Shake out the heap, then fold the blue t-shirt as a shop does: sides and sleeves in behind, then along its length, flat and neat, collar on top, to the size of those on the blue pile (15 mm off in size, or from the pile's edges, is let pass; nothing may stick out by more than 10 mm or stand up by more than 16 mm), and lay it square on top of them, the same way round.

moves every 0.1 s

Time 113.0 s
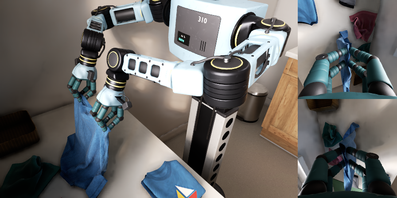C534 R442621423473594479575534557000t519489630i519505627m481506628r481493629e454569511 L471621384473594479425466443000t520509628i519493628m481491629r481507628e546558350

R523525517502500498500 L523525517502500497500
R522524515502500497500 L522524515502500497500
R516517511 L515517510
L509509505
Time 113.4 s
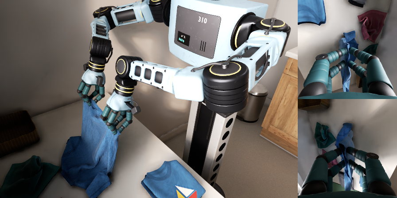C534 R448628428475595481576531557000t519489630i519505627m481506628r481493629e455570514 L477628389475595481425469442000t520509628i519493628m481491629r481507628e547561349

L504502501501501500500
L502500500
R501500499501500500500
hold
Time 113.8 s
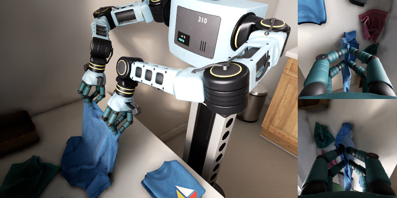C534 R448628428475595482576531558000t519489630i519505627m481506628r481493629e455570515 L478629389475595482424469443000t520509628i519493628m481491629r481507628e547561349

hold
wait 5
R503500501 L502501501
R508508506500500499500 L508508505500500499500
R514516511501500498500 L515516511501500498500
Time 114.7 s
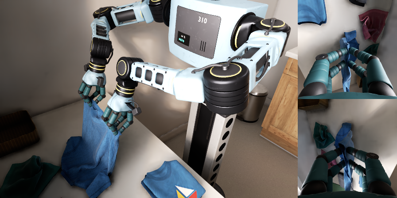C534 R449629429476595482576530558000t519489630i519505627m481506628r481493629e455571515 L478629390476595482424469442000t520509628i519493628m481491629r481507628e547562349

R519523515 L520523514
R521525515502500498500 L521526515502499498500
R522527515502500498500 L521527515502500497500
R521527514502500497500 L521526515502500497500
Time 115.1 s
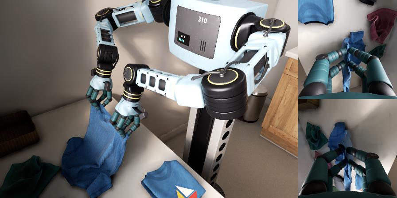C534 R455637434478596484577528558000t519489630i519505627m481506628r481493629e457573518 L484638395478596483424472442000t520509628i519493628m481491629r481507628e548566350

R521527515502500497500 L521526514502500497500
R520526515502500497500 L521526514502500498500
R521525515502500497500 L521526515502500497500
R520524514502500498500 L520525515502500497500
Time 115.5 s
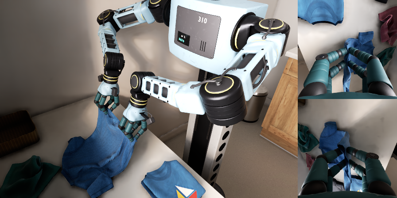C534 R461647439481597486577524559000t519489630i519505627m481506628r481493629e459576520 L491647400481597485423476441000t520509628i519493628m481491629r481507628e548571351

R520525514502500497500 L520525514502500497500
R520525514502500497500 L520525513502500497500
R519524514502500497500 L519524513503500498500e501512505
R519524514502500497500 L519524513503500497500
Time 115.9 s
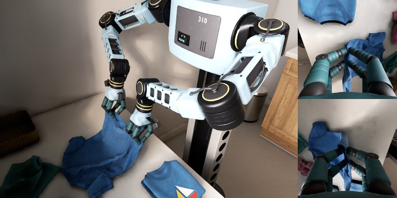C534 R468655444484598488578520559000t519489630i519505627m481506628r481493629e461579521 L497655404485598488422480440000t520509628i519493628m481491629r481507628e548576353

R518523513502500497500 L518523513
R518523513 L519523513502500497500
R518522512502500498500 L518522513
R518522512 L518522512502500498500
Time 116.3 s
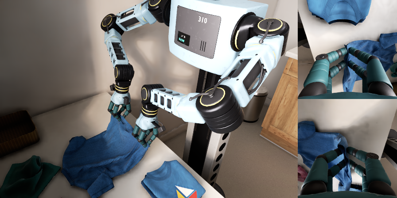C534 R473662448487599490579517559000t519489630i519505627m481506628r481493629e462581522 L502662408487599490422484440000t520509628i519493628m481491629r481507628e549581355

R518522512502499498500e503506499 L517522512
R517521511 L516521511
R516520511 L516521511
R515520511 L516520511
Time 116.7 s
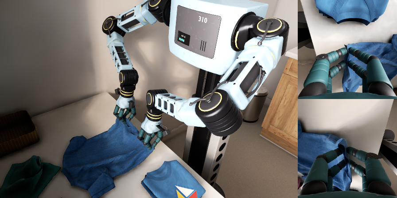C534 R479671452489599491579514560000t519489630i519505627m481506628r481493629e464584522 L508671413489599491422486440000t520509628i519493628m481491629r481507628e550585357

R515520511 L515520511
R514520510 L515520510
R514520509 L514520509
R514518509 L513519509
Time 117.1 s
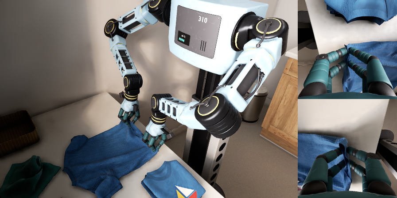C534 R483678455489599491579514560000t519489630i519505627m481506628r481493629e466587523 L513678416489599491422486440000t520509628i519493628m481491629r481507628e551590360

R514516509 L513516509
R513513509 L514513509
R514510510 L514510509e500506505
R514507510 L515508510
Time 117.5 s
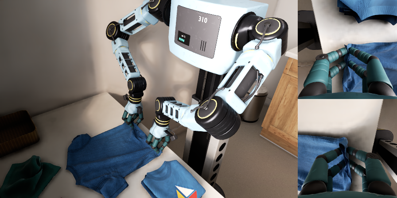C534 R487683459489599491579514560000t519489630i519505627m481506628r481493629e468589523 L517683419489599491422485440000t520509628i519493628m481491629r481507628e552593363

R515505510 L514505510
R514503509 L514503510
R510502507 L510502507
hold
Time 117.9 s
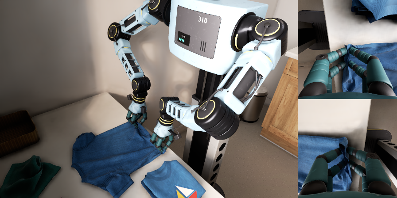C534 R492684462489599491579514560000t519489630i519505627m481506628r481493629e469590525 L521684423489599491422485440000t520509628i519493628m481491629r481507628e552595364

R502500501
hold
hold
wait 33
R502500500500501500500 L502500499501501499500
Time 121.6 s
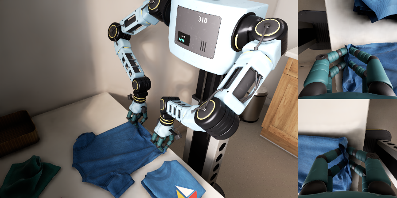C534 R492685462489599491579514560000t519489630i519505627m481506628r481493629e469590525 L522685423489599491422486440000t520509628i519493628m481491629r481507628e552595364

Rt500515492i500482489m500480488r500521487 Lt499487494i500520489m500521488r500479488
R503500501501501499500t500504498i500497499m500496498r500505497 L503500500502501498500t499498499i500505497m500507497r500495497
R504499502503500497500t500494501i500511503m500510502r500491502 L504499502503500497500t499509502i500490502m500492502r500510502
R505498503504500495500t500488502i500517504m500517503r500485503 L505498503504500495500t499513503i500484503m500487503r500515503
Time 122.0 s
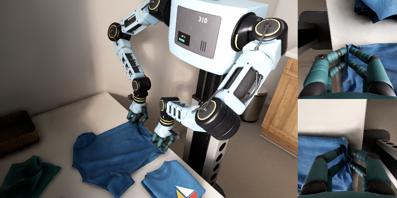C534 R493685462490599493579512560002t519489630i519507628m481508629r481491629e469590525 L522685423491599493421488440003t519511629i519492628m481490629r481509629e552595364

R505498503505500494500t500490502r500487502 L505498503504500494500m500487503r500514503
R506497503505500493500t500492501i500511502m500511502r500490501e494496495 L506498504505500493500t500507501i500490501m500490501r500510501
R507497504505500493500t500497500m500504500 L508497505505500493500m500496500r500505500
R510497506505500493500i500502500r500498500 L509497506506500493500i500498500r500502500
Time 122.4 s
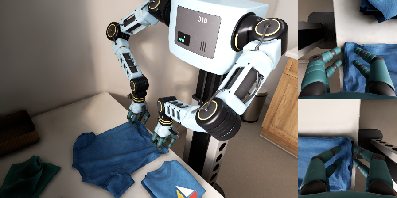C534 R494684464498600498580503560029t519477631i519522631m481523631r481477631e468589523 L524684425498600498420498440029t519523631i519477631m481477631r481523631e553595363

R511497508506500493500 L511497507506500493500
R512497509506500493500 L512498508506500493500
R512496508506500493500 L513497509505500493500
R511495507505500493500 L511495507505500494500
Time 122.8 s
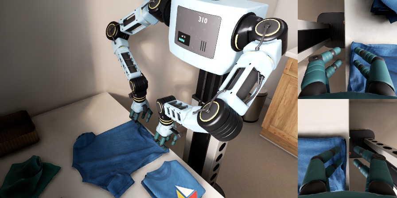C534 R499683467507600506580491560030t519477631i519523631m481523631r481477631e467589523 L528683428507600506421509440030t519523631i519477631m481477631r481524631e553595362

R509491505504500494500t500498500i500502500m500502500r500498500 L509491506504500495500t500502500i500498500m500498500r500502500
R505485503 L505485503503500496500
R501477500501500499500t500496500i500504500m500504500r500496500 L501478500501500498500t500503500i500497500m500496500r500503500
R496468496499500502500 L496469496498500501500e494484490
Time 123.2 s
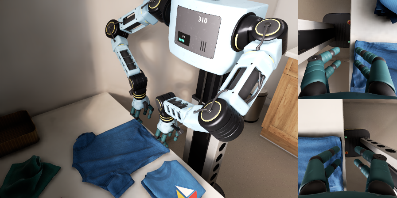C534 R500677468511599508579486559036t519474631i519526631m481526631r481474631e467587524 L529678429511599509421514440035t519526631i519474631m481474631r481526631e554594361

R492464493497500504500r500498500 L492464493497500504500i500498500e493481489
R493472494497500504500 L494472494497500504500
L497484496
hold
